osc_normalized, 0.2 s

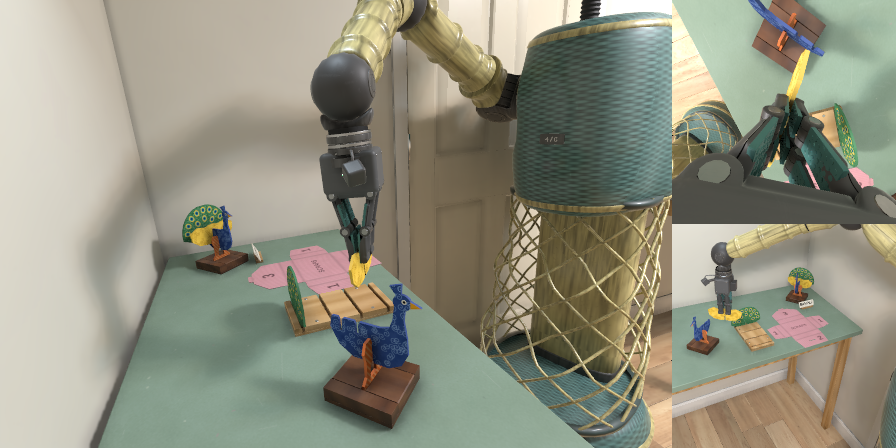R 903 41 179, -3 4 -100, 59 -80 -5, 3. Camera 1228 439 373, -55 -78 -29, -80 59 -8

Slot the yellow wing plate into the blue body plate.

[0.161, 0.141, 0.052, 0.012, 0.007, -0.210, 1.00]
